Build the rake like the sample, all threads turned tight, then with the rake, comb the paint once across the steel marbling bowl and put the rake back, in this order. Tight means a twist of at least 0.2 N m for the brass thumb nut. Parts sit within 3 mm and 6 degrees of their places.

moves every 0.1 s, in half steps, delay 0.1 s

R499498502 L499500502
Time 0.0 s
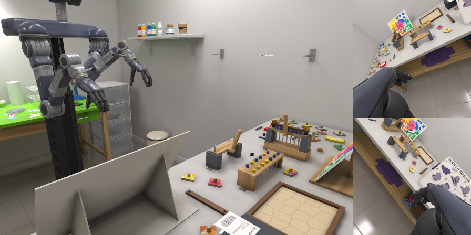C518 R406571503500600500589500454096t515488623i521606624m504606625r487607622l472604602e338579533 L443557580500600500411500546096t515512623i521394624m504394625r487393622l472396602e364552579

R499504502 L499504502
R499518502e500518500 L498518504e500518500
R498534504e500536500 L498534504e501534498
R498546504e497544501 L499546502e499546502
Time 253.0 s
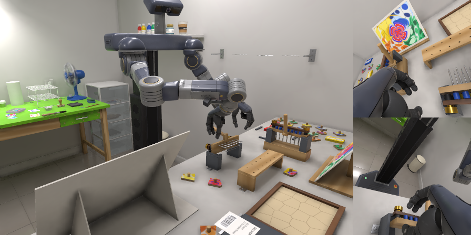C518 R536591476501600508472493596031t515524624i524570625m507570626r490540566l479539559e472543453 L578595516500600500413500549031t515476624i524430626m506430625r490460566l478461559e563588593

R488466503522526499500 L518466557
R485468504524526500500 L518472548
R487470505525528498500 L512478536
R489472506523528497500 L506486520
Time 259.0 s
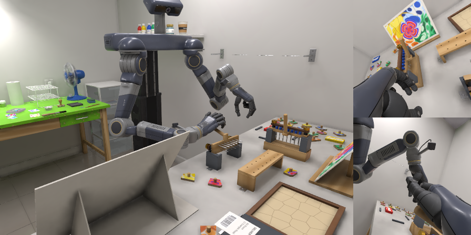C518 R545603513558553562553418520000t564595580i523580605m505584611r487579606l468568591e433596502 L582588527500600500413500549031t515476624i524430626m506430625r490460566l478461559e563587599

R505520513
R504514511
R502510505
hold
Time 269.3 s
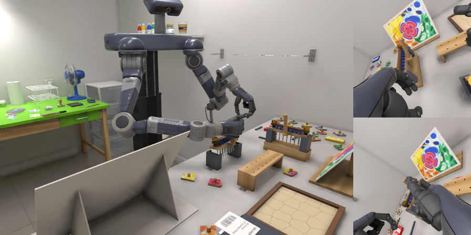C518 R569584494551497586586511449000t565595580i523544558m505544558r488540551l471540554e443584475 L582588527500600500413500549031t515476624i524430626m506430625r490460566l478461559e563587599

R502498501497506501500r500502498
R502498501496510500500
R502498501496510500500r499502498
R501502503
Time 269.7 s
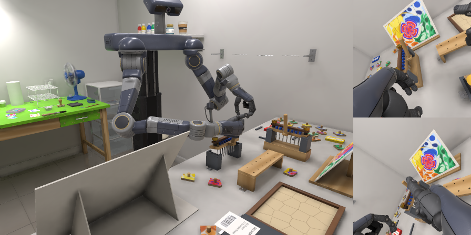C518 R569585494555499583583509445000t565595580i523544558m505544558r488540550l471540554e442584477 L582588527500600500413500549031t515476624i524430626m506430625r490460566l478461559e563587599

R499508502r500502498
R499512502
R499510502
R500506504r500501498
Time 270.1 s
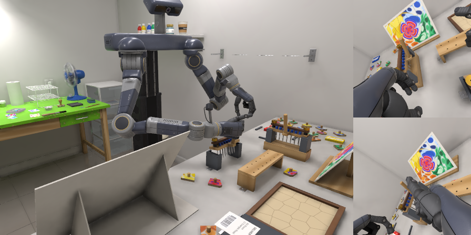C518 R570587494557499582582509444000t565595580i523544558m505544558r488539549l471540554e442586478 L582588527500600500413500549031t515476624i524430626m506430625r490460566l478461559e563587599

R502500505
R504498506e505496494
R504498506r500502498e507496494
R501500503501500498500e504502502
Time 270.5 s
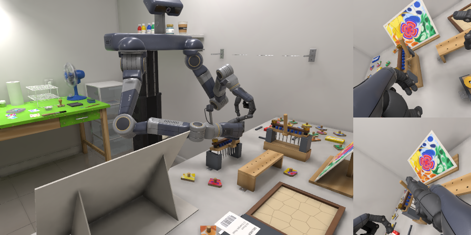C518 R571587494557499582582509444000t565595580i523544558m505544558r488539547l472540553e443586478 L582588527500600500413500549031t515476624i524430626m506430625r490460566l478461559e563587599

R496500500503500497500l500501499e501508512
R494500499506500496500m500503497e500510515
R492500499504502495500e500510515
R493500501503500497500e498506510
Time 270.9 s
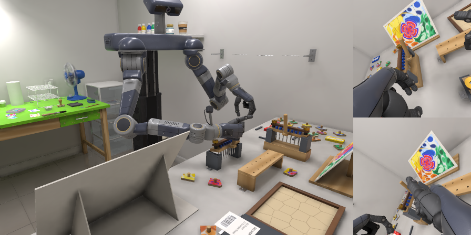C518 R570588494557495582582508444000t565595580i523544558m505544558r488540546l472540553e443588482 L582588527500600500413500549031t515476624i524430626m506430625r490460566l478461559e563587599

R492498507e496502505
R491498509e495502502
R493500510e495500502
R501506503507500508500e500494489
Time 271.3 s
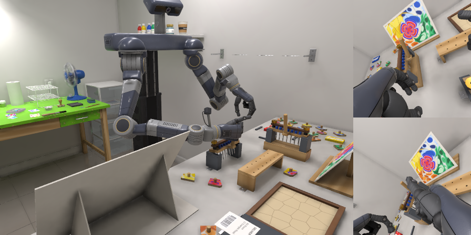C518 R569588494557494582582507444000t565595580i523544558m505544558r488540546l472540553e442589483 L582588527500600500413500549031t515476624i524430626m506430625r490460566l478461559e563587599

R509514495515500516500
R513518491520500520500
R511518490520502518500l500500499e513480471
R508514493514502513500e511486481
